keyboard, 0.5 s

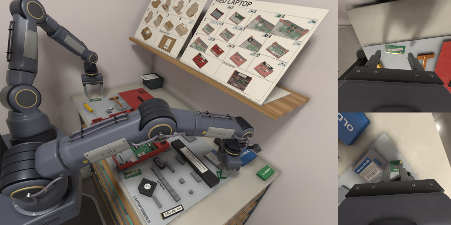R 279 593 495, 1 100 3, 5 3 -100, 23. L -397 568 994, 0 100 0, 92 0 40, 77. Base. Camera 620, 5 55 83, 100 -10 0

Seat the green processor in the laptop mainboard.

R> x8
